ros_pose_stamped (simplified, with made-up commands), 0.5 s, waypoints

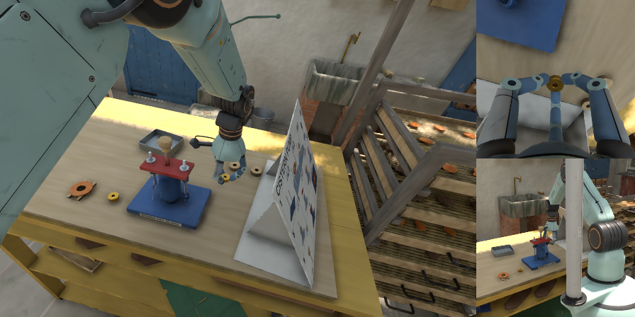R 554 -116 83, -1 1 -100, 97 -25 -1, 23, tips 0 -20 145, 16 9 144, -17 10 145. Base. Camera 85 -206 547, 77 10 -63, 21 -97 11
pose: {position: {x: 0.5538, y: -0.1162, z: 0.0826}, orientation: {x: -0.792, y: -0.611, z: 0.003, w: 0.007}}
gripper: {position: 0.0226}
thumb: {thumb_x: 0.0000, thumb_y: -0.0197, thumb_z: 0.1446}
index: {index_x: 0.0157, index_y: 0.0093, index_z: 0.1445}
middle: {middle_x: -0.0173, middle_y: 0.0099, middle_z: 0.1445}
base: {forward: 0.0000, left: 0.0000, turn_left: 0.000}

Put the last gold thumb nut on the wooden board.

pose: {position: {x: 0.5588, y: -0.1210, z: 0.0338}, orientation: {x: -0.793, y: -0.610, z: 0.001, w: 0.002}}
gripper: {position: 0.0080}
thumb: {thumb_x: 0.0000, thumb_y: -0.0032, thumb_z: 0.1362}
index: {index_x: -0.0061, index_y: -0.0021, index_z: 0.1305}
middle: {middle_x: 0.0055, middle_y: -0.0013, middle_z: 0.1305}
base: {forward: -0.0002, left: -0.0001, turn_left: 0.000}
